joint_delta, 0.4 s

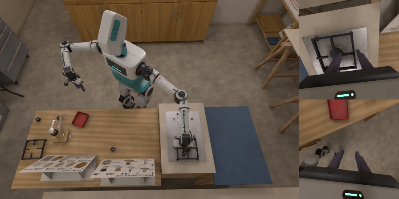R joints 87 58 -81 117 92 -97 52, 400 -250 978, -1 0 -100, 12 -99 0, 50. L joints 75 88 -76 55 89 -90 4, 319 732 944, 0 0 -100, 60 -80 0, 61. Torso joints 382. Base. Camera 667 728 2258, -37 -29 -88, -59 81 -2

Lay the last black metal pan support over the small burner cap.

R500500500499500500500500 L575454569481410389427507 B500500500
